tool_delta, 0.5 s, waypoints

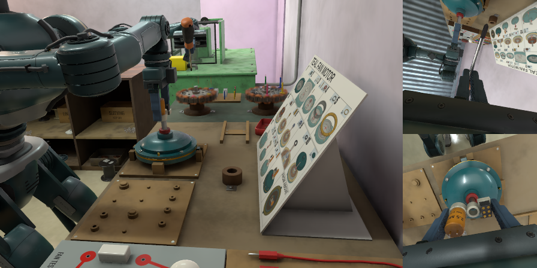R -117 248 817, 0 100 0, 14 0 99, 77. L -43 120 1055, -1 25 -97, 100 0 0, 5. Base. Camera 386, -2 36 93, 100 5 0

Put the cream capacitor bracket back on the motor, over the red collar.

R500500506500500500495 L500500500500500500495 B500500500
